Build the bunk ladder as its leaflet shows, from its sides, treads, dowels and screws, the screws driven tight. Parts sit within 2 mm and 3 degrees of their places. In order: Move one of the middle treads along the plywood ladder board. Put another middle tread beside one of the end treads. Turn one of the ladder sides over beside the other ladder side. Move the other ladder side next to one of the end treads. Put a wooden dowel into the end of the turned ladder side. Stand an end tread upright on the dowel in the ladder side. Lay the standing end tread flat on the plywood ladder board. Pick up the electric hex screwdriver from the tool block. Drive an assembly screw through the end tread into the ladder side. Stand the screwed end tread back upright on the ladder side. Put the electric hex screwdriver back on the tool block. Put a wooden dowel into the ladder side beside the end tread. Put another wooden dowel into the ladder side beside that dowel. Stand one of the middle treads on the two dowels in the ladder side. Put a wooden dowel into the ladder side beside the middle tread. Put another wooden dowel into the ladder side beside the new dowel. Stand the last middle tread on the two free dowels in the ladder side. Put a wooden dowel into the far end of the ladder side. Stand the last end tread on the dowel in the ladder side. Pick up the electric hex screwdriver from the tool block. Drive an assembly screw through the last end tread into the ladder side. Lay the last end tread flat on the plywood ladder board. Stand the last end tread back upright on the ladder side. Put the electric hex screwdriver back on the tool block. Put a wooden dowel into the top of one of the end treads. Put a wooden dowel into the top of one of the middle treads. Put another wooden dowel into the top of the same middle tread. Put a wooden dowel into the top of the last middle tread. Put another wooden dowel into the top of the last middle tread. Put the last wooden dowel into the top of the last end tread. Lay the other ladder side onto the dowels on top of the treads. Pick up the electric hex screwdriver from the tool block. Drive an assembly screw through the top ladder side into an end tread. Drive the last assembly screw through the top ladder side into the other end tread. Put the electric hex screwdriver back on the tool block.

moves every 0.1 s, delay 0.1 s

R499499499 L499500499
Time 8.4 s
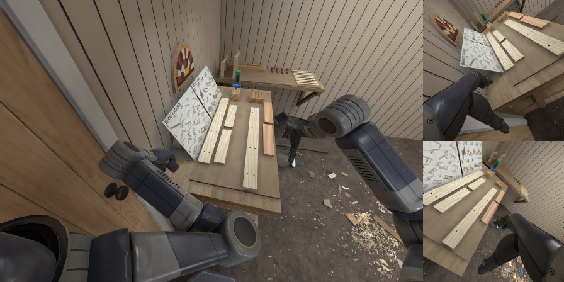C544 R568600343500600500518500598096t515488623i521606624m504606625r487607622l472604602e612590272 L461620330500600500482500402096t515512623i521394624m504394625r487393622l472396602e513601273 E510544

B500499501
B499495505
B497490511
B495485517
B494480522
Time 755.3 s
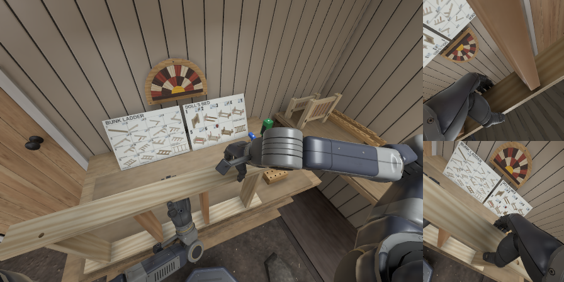C546 R520607321501600500464501593063t515512625i521590626m504590625r488590622l472585609e607567297 L469611303498400499537500407063t515492625i520414625m503414626r487414621l473420609e425636240 E496545

R500504499 L499507499
R500504499 L499507499
L499508499
R499504500
Lt507437473m501521494r501509500
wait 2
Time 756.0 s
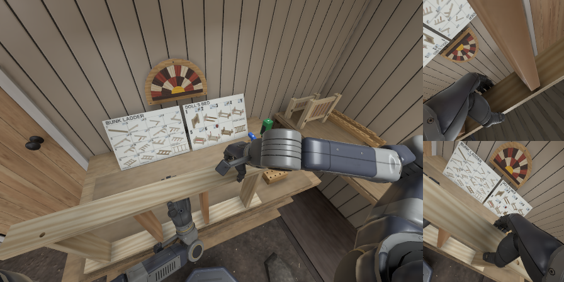C546 R519608321501600500464500593063t515512624i521590625m504590625r488590622l472585609e607567297 L468611303498400498537501407063t515492625i520414625m504414626r488414622l473420609e425636240 E496545

R500503499t502535492i500481499m500489499r500495500
R500502499t500501500i500500501m500499500r500500501
Rt500498500i500501500m500501500r500502500l500502500
R500500499t500498500i500503500m500503500r500503500l500503500
Rt500498500i500503500m500504500r500504500l500504500
R499497498t500493499i500508500m500508500r500508500l500507499
Rt500483499i500513499m500514500r500511500l500511496
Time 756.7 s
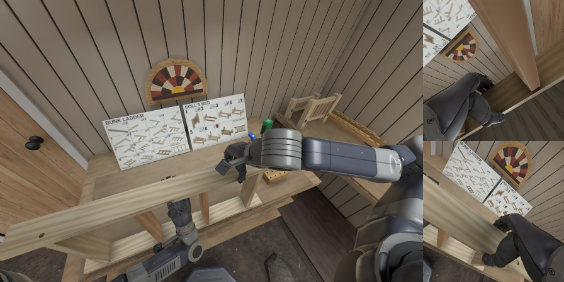C546 R520608321501600500465501594071t515507624i521594626m504594625r488594622l472589609e607567297 L468611303498400498537501407063t515492625i520414625m504414626r488414622l473420609e425636240 E496545

Rt500487500i500510499m500509500r500510499l500508497
R499496499t500493500i500503500m500503500r500504499
R499492499t500501500i500496501m500496500r500498500
R499485499i500494501m500494500r500495500e500490502
R498480499t500502500i500495500m500495500r500495500e498486502
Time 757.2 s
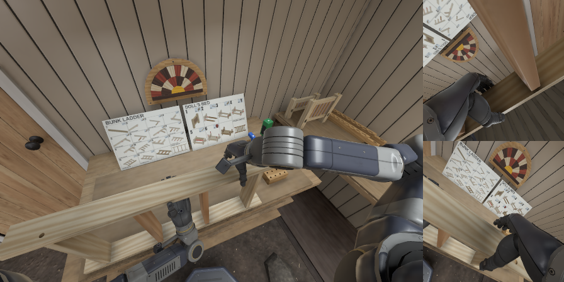C546 R520605321501600500465501594092t515495624i521601626m504602625r488602622l472598605e606565297 L468611303498400498537501407063t515492625i520414625m504414626r488414622l473420609e425636240 E496545

R498481499e498489502
R499486499e499494501
R499493499e501496500
Re500497500
hold
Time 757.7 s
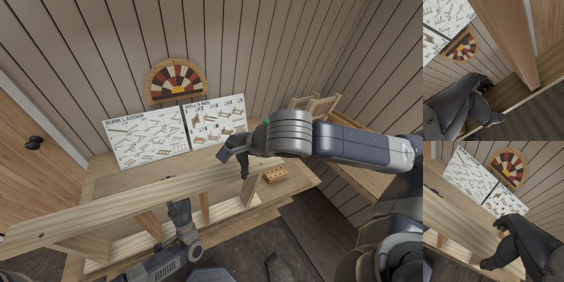C546 R520598321501600500465501594086t515496624i521598625m504598625r488598621l472598605e606561297 L468612303498400498537501407063t515492625i520414625m504414626r488414622l473420609e425636239 E496545

hold
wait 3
R498500500
hold
hold
hold
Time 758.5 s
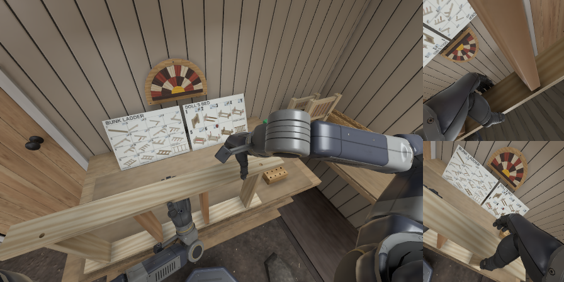C546 R519598321501600500465501594086t515496624i521598625m504598625r488598621l472598605e606561298 L469612303498400498537501407063t515492625i520414625m504414626r488414622l473420609e425636240 E496545

Rt500510500i500491500m500492500r500491500l500493503
Rt500513500i500487500m500488500r500487500l500490504
Rt500513500i500488500m500488500r500488500l500490503
Rt500512500i500488500m500488500r500488500l500489501
Rt500512500i500488500m500488500r500488500l500488500
Rt500511500i500488500m500488500r500488500l500489500
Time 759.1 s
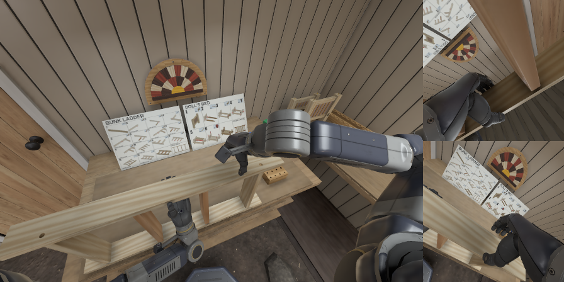C546 R519598321501600500465501594050t515514624i521579625m504580625r488580621l472582609e606561298 L468612303498400498537501407063t515492625i520414625m504414626r488414622l473420609e425636240 E496545

Rt500510500i500488500m500488500r500488500l500488500
Rt500509500i500488500m500488500r500488500l500488500
Rt500509500i500489500m500489500r500489500l500489500
Rt500509500i500494500m500494500r500495500l500495500
Rt500503500i500497500m500496500r500497500l501497500
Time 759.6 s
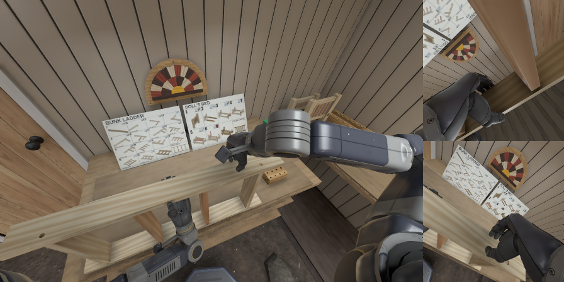C546 R519598321501600500465501594019t515528624i521562626m504563626r488563622l472565609e606561298 L468612303498400498537501407063t515492625i520414625m504414626r488414622l473420609e425636240 E496545

Rt500504500
Rt501506498i500495499m500497499l500499500
Rt500502500i500499500m500499500
hold
Ri500502500
hold
Ri500501500
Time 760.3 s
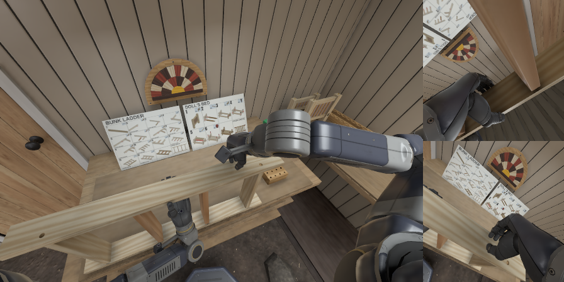C546 R519598321501600500465501594014t515532624i521561625m504561626r488562622l472564609e606561298 L468612303498400498537501407063t515492625i520414625m504414626r488414622l473420609e425636240 E496545

R496498497
R490496495
R478493492500499500500
R464489488500498501500
R455487483500497501500e454479529
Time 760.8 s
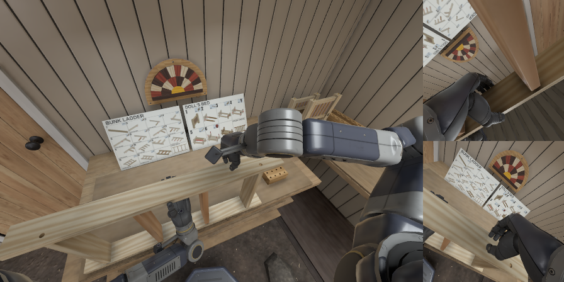C546 R508595317500600499463500593014t515532624i521561625m504561626r488562622l472564609e597558305 L468612303498400498537501407063t515492625i520414625m504414626r488414622l473420609e425636240 E496545

R451488481
R450490480501498501500
R449491479
R449492479501498500500e440483513
R449493480500498500500e441484506
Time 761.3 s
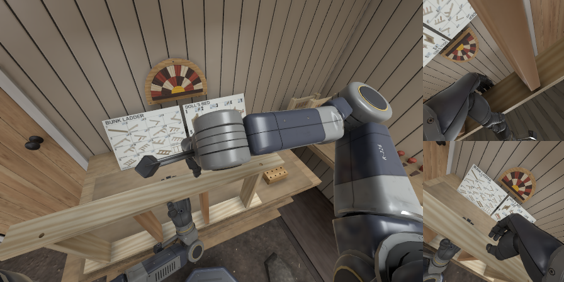C546 R481589307500600501460499591014t515532624i521561625m504561626r488562622l472564609e565547316 L469611303498400498537501407063t515492625i520414625m504414626r488414622l473420609e425636239 E496545

R449495480500498500500e443489502
R450496480500498500500e445493498
R449497480500497500500e447496494
R448499481500496500500e450499491
R449501481500496500500e452501488
